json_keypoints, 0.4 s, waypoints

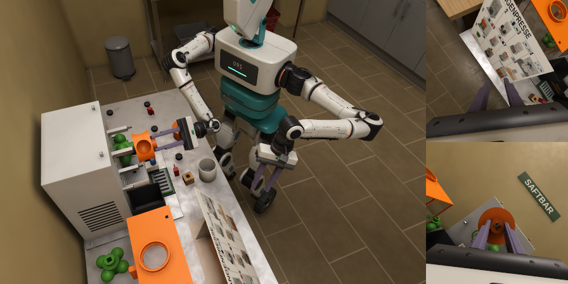R 607 -9 362, 95 -23 20, -30 -64 71, 38. L 451 376 299, 34 -5 -94, 59 -77 25, 40. Base. Camera 987 642 1190, -48 -45 -75, -68 73 0
{"right": {"points": [493.2, 18.7, 338.3, 616.1, 9.4, 342.0, 598.6, -27.3, 382.8]}, "left": {"points": [410.5, 382.3, 411.4, 468.6, 353.1, 306.1, 433.4, 399.5, 291.1]}, "base": [0.0, 0.0, 0.000]}

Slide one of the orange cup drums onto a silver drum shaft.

{"right": {"points": [505.3, 12.3, 339.4, 626.7, -0.2, 347.7, 611.9, -30.4, 381.3]}, "left": {"points": [410.0, 382.7, 412.0, 468.2, 353.5, 306.8, 433.0, 399.9, 291.7]}}
